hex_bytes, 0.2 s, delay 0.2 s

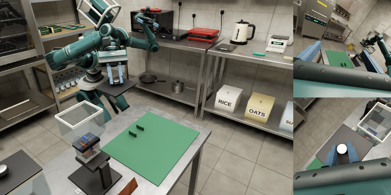R -124 330 687, 16 75 -64, -97 -1 -25, 27. L 17 241 1388, 39 7 -92, -87 -30 -39, 110. Base. Camera 738, -1 51 86, 100 2 0

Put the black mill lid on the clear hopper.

84FA5D81B7E97FF803D4B800800800800800800000800800800
